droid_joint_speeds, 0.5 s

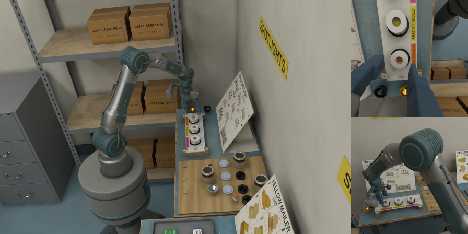R joints -41 29 101 -2 52 -25, 439 347 92, -1 -5 -100, -92 38 -1, 58. Torso joints 101. Base. Camera 389 -1159 1183, -2 80 -60, 99 -5 -10

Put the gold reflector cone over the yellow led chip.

[-0.22, 0.32, -0.45, 0.05, 0.10, -0.37, 0.35, 0.000, 0.000, 0.000, 0.000]
